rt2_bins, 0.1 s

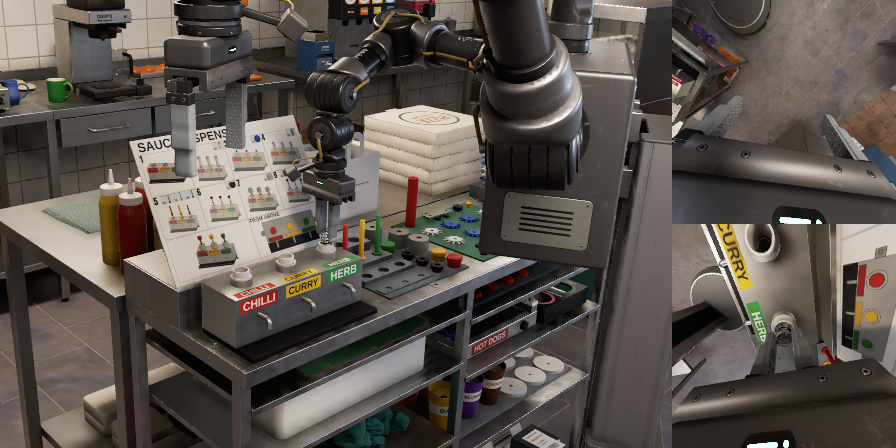R 486 -235 162, 1 0 -100, 87 -49 0, 22. L 387 501 523, 0 0 -100, 0 100 0, 110. Base. Camera 23 1252 746, 27 -90 -34, -95 -30 3

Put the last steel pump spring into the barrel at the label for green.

0 129 128 126 128 128 128 210 128 128 128 128 128 128 0 128 128 128
